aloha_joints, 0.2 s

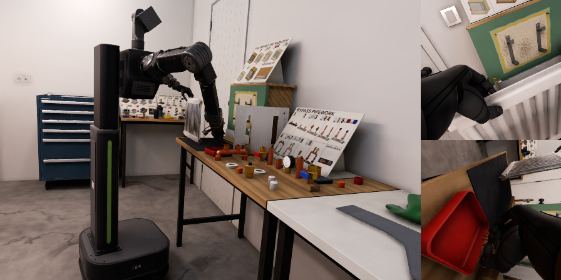R joints -28 100 -24 118 -119 -9 137, 384 -347 838, 57 -12 -82, 22 98 0, 10, tips 13 23 90, 15 54 92, 5 38 54, -9 36 48, -18 34 44. L joints 47 77 -48 130 66 -41 49, 475 198 1039, 13 -44 -89, -95 21 -24, 17, tips 13 -24 104, 17 -55 105, 3 -54 105, -11 -53 102, -23 -54 92. Torso joints 735. Base. Camera -431 -1477 1078, 54 83 -16, 84 -54 7
[0.813, 1.352, -0.843, 2.261, 1.150, -0.711, 0.852, 0.22, 0.013, -0.024, 0.104, 0.017, -0.055, 0.105, 0.003, -0.054, 0.105, -0.011, -0.053, 0.102, -0.023, -0.054, 0.092, -0.489, 1.739, -0.412, 2.063, -2.082, -0.154, 2.394, 0.12, 0.013, 0.023, 0.090, 0.015, 0.054, 0.092, 0.005, 0.038, 0.054, -0.009, 0.036, 0.048, -0.018, 0.034, 0.044, 0.735, 0.000, 0.000, 0.000]

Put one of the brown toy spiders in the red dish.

[0.815, 1.354, -0.840, 2.268, 1.145, -0.717, 0.863, 0.03, 0.016, -0.046, 0.096, 0.017, -0.045, 0.102, 0.004, -0.048, 0.102, -0.010, -0.049, 0.101, -0.023, -0.052, 0.091, -0.507, 1.662, -0.422, 2.043, -2.105, -0.142, 2.342, 0.00, 0.014, 0.025, 0.090, 0.015, 0.050, 0.090, 0.005, 0.037, 0.054, -0.009, 0.035, 0.048, -0.018, 0.034, 0.044, 0.735, 0.000, 0.000, 0.000]
